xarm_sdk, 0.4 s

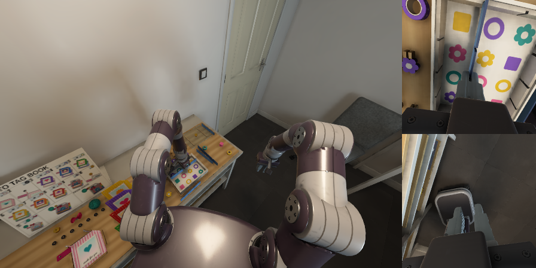R 443 -230 1021, 0 0 -100, 0 -100 0, 20. L 424 222 888, 1 0 -100, -59 -81 -1, 2. Base. Camera 20 17 1711, 65 14 -74, 21 -98 0
right.set_servo_cartesian([442.6, -230.0, 1021.4, -179.7, -0.2, 0.0])
right.set_gripper_position(180)
left.set_servo_cartesian([424.2, 222.1, 887.6, -179.6, -0.5, -36.2])
left.set_gripper_position(21)
base.move(0.0, 0.0, 0.0)

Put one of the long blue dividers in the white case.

right.set_servo_cartesian([442.8, -230.1, 1021.3, -179.8, -0.2, 0.0])
left.set_servo_cartesian([424.7, 222.7, 871.1, -179.5, -0.6, -36.2])
left.set_gripper_position(0)
